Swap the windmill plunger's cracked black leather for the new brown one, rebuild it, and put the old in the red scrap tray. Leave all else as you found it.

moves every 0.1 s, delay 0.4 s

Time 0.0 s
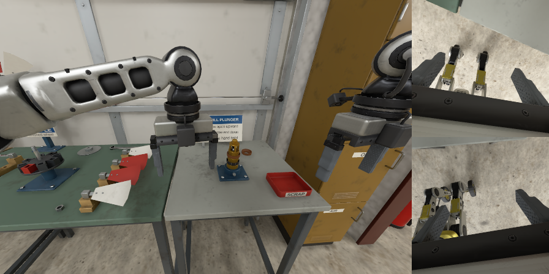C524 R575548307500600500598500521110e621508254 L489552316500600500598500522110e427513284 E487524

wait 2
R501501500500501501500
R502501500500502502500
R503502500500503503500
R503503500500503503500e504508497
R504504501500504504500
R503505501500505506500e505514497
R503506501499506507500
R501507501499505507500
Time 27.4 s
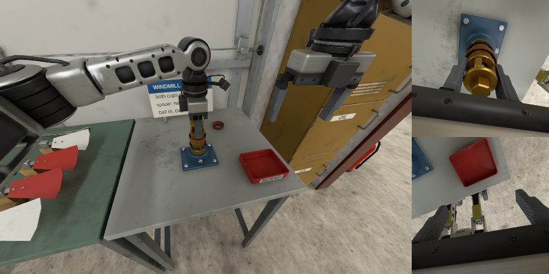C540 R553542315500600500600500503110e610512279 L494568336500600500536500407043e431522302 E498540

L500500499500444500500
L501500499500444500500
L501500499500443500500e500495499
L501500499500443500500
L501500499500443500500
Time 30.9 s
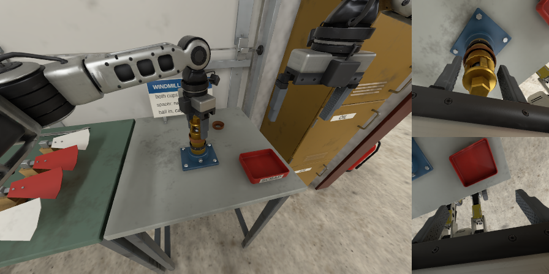C540 R553541315500600500600500503110e610512279 L494568336500600500544499410059e431522302 E498540

L500500501500552500500
L500500500500553500500
L500500500500553500500
L500500500501552500500e500499500
L500500500501548500500
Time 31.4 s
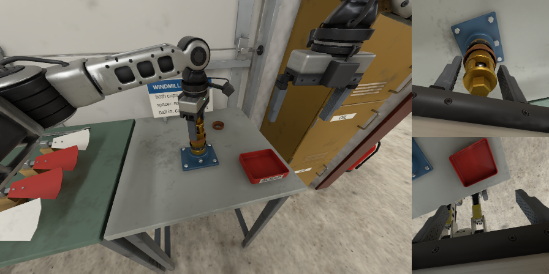C540 R553542315500600500600500503110e610512279 L494568336500600500452500412059e431523302 E498540

L500500500500531500500
hold
L500500500500502500500
hold
L500500500500499500475
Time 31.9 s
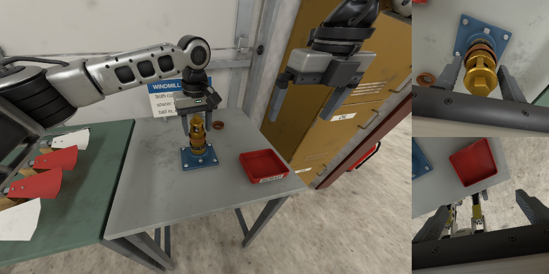C540 R553541315500600500600500503110e610511279 L494568336500600500403500476059e431523302 E498540

L500500500500493500500
L500500500500485500500
L501500500500470500500
L501500500500456500500e501496500
L501500500500449500500
L500500500500447500500
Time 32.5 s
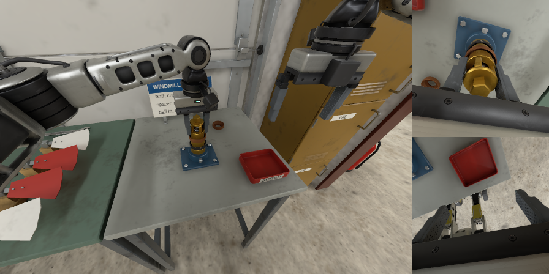C540 R553541315500600500600500503110e610511279 L494568336500600500405500468043e431524302 E498540

L500500500500447500500
L500500500500447500500e500498500
L500500500500448500500
L500500500500448500500
L500500500500447500500e499496499
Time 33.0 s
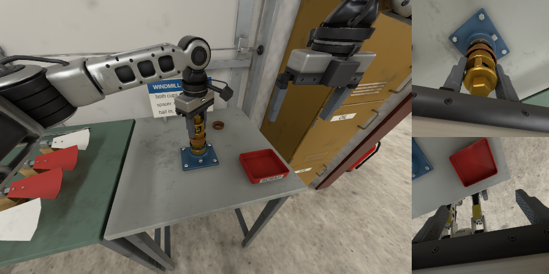C540 R553542315500600500600500503110e610512279 L494568336500600500465500406043e431523302 E498540

L500500500500447500500
L500500500500448500500
L500500500500448500500
L500500500500447500500e499496499
L500500500500447500500
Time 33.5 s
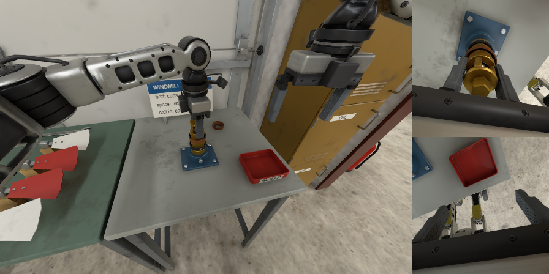C540 R553542315500600500600500503110e610512279 L494568336500600500556500417043e431521302 E498540

L501500499500448500500
L501500499500448500500
L501499499500447500500e500495499
L501498499500447500500
L501498500500448500500
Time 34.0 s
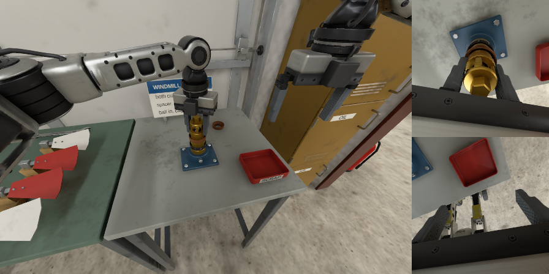C540 R553542315500600500600500503110e610512279 L494568336500600500600500498043e431520302 E498540

L501497500500448500500
L501496500500448500500e501493499
L501495500500447500500e500491498
L501495500500447500500e500491498
L501494500500451500500
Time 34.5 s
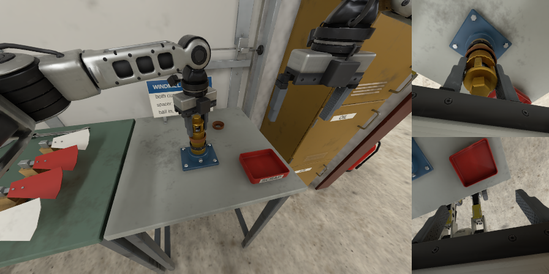C540 R553542315500600500600500503110e610512279 L494567336500600500559500581043e431519301 E498540

L501495499500469500500
hold
L500499500500498499500
hold
L500498500
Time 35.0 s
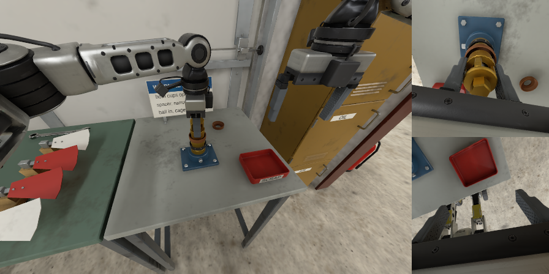C540 R553542315500600500600500503110e610512279 L494566336500600500482500598043e432516301 E498540

L500492500
R498501500500500500494 L500485500
R489503504e494493504 L500480500
R477507508500500500490e485489511 L498478500
R465510512e476491520 L487478503
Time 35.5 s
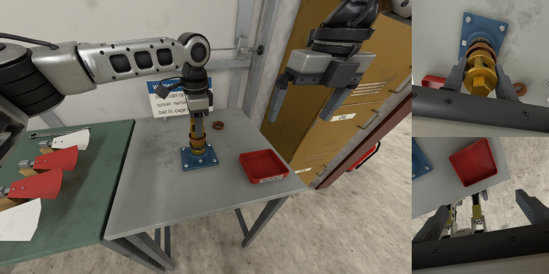C540 R553542315500600500600500503110e610512279 L494566336500600500478500598043e431515301 E498540

R458513515500500500490e470495525 L474481507
R454514516 L462489510
R454514516500500500490 L456496511
R454513516 L453500511
R455514516 L453500512
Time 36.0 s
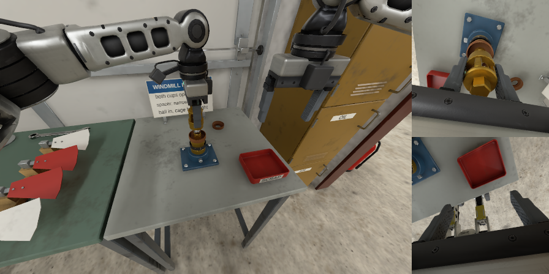C540 R542545319500600500600500503084e601508287 L491556337500600500478500598043e428511299 E498540

R454514516 L453499512e475501489
R455514516 L453499512e477500489
R455513516 L454499511e479501489
R457513515 L456500510
R465511512 L465499509
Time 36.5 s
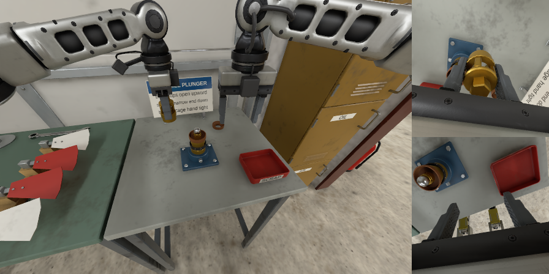C540 R515553329501600499600500503074e580509299 L465554344501600500478500598043e414513294 E498540

R476507509 L476499506
R488503505 L489498503
R496501501
hold
L501499500
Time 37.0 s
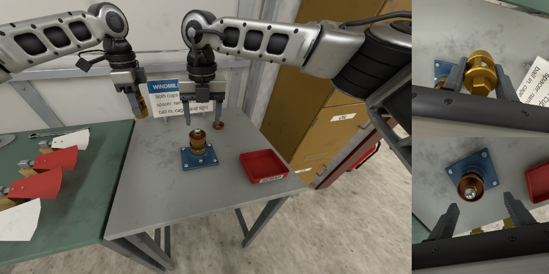C540 R495559336500600499600500503074e560511304 L445555349501600500478500598043e405514290 E498540

hold
hold
R500510500500500500497
R500520500
R501524500
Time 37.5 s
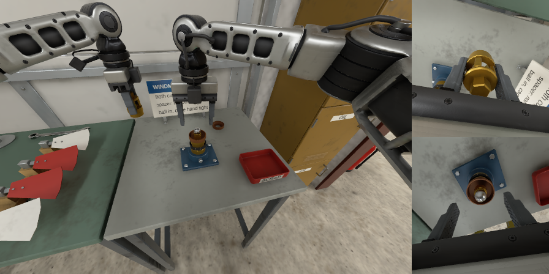C540 R494560336500600500600500503074e558512304 L444555349500600500478500598043e405514290 E498540

R501522500
R500520499
R500517499
R500511500
hold
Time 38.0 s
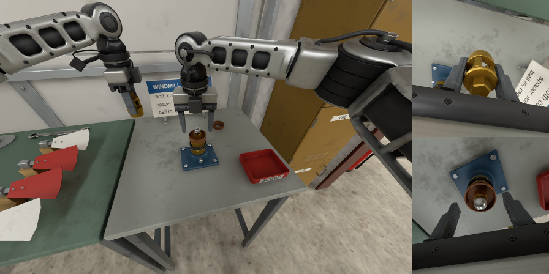C540 R494570336500600500600500503071e559516305 L444555349501600500478500598043e405514290 E498540

hold
R500499499501500500480
hold
hold
hold
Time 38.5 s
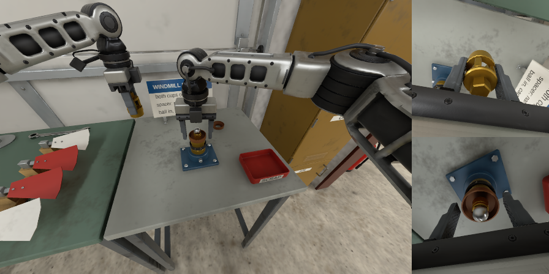C540 R494573336500600500600500503071e559518306 L444555349501600500478500598043e405514290 E498540

hold
hold
R500489500e500491498
R500478500
R500471500
R501472498
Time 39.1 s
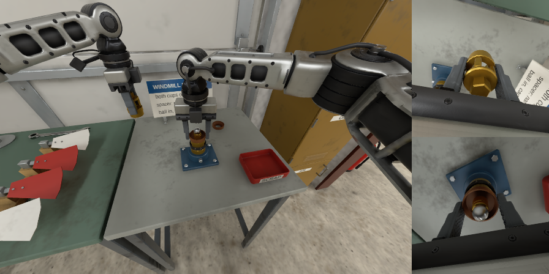C540 R494573336500600501600500503053e560518306 L444555349501600500478500598043e405514290 E498540

R507476489
R515482478
R522492467
R526504461
R525516462499500500500
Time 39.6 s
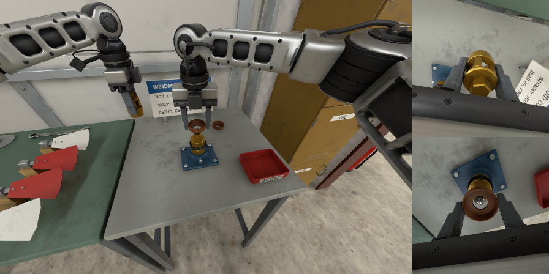C540 R496560333500600501600500503053e561511304 L444555349501600500478500598043e405514290 E498540

R522526466
R516537474
R511544483e513517500
R505549492e507519502
R502549497
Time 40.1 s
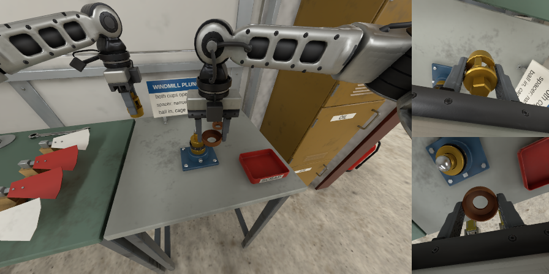C540 R507564316500600501600500503053e578512301 L444555349501600500478500598043e405514290 E498540

R500544499
R500536500
R500526500
R500517500
R500508500
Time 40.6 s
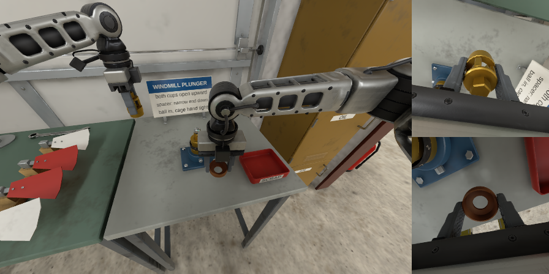C540 R510590312500600500600500503053e581523302 L444555349501600500478500598043e405514290 E498540

R500502500500500500517
hold
hold
hold
hold
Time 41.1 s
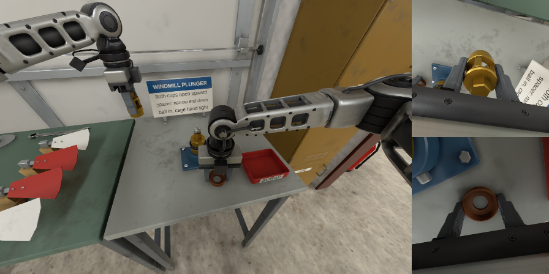C540 R510597312500600500600500503070e580527303 L444555349501600500478500598043e405514290 E498540

hold
R500488500
R500474500
R499461502
R497456505500500500497
R491456513
R486461521
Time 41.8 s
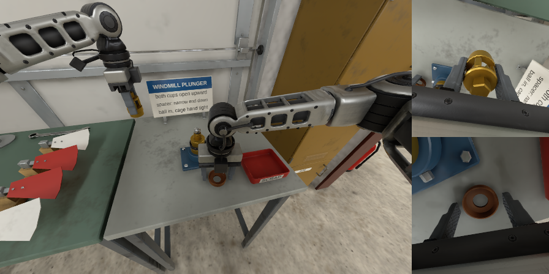C540 R510590312500600500600500503070e580524303 L444555349501600500478500598043e405514290 E498540

R480472530e476486504
R476483536
R475493537
R477500535
R484509526
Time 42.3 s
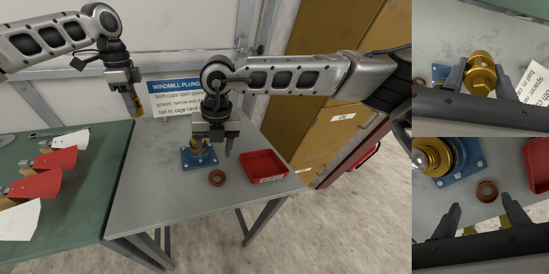C540 R503570323500600500600500503067e574515303 L444555349500600500478500598043e405514290 E498540

R491517515
R496520506
R499519502
R500511500
hold
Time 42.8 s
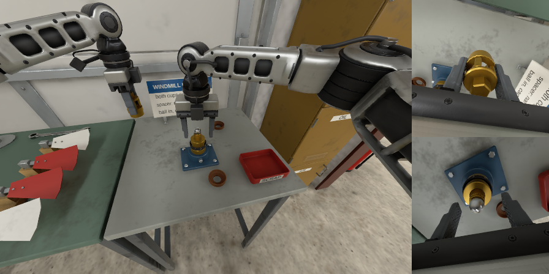C540 R494574336500600499600500503067e560517306 L444555349500600500478500598043e405514290 E498540

R500500500
R500500500500500501475
hold
hold
hold
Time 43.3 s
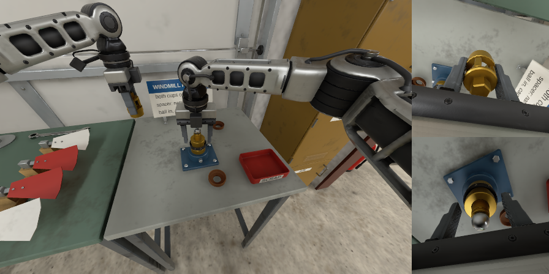C540 R494578336500600500600500503065e560520306 L444555349501600500478500598043e405514290 E498540

hold
R500500500500500500494
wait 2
R500489500
R500477500
R500468500
R500466499
R500466499
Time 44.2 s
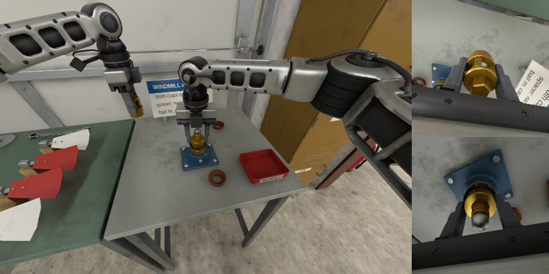C540 R494577336500600500600500503048e560520306 L444555349501600500478500598043e405514290 E498540

R500468497
R497474487
R494481473
R492492461e505488496
R491503455
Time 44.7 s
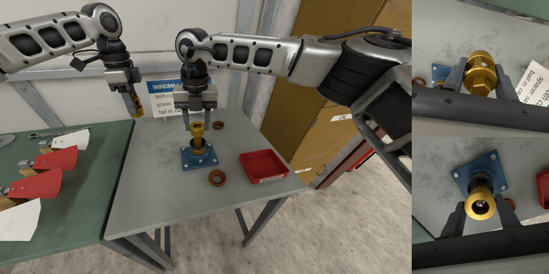C540 R494560336499600500600501503048e559512304 L444555349501600500478500598043e405514290 E498540

R491515455
R491524459
R493536469
R496544480
R498548490
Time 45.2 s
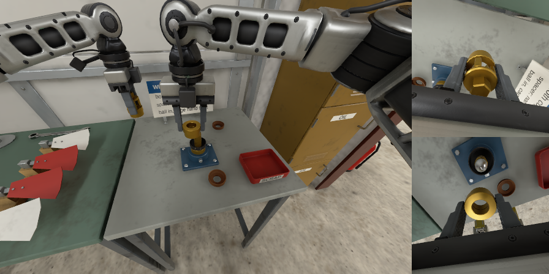C540 R490557319500600500600500503048e561508303 L444555349501600500478500598043e405514290 E498540

R499548497500500500500
R500543499
R500536500
R500525500
R500516500
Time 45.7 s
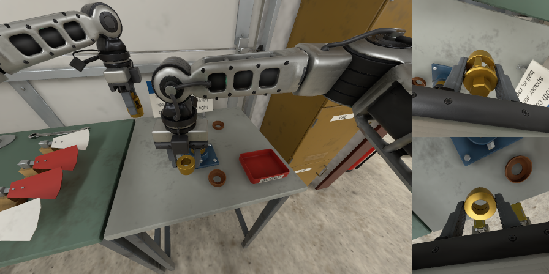C540 R488581307500600500600500503048e559518306 L444555349500600500478500598043e405514290 E498540

R500507500
R500502500500500500520
hold
hold
hold
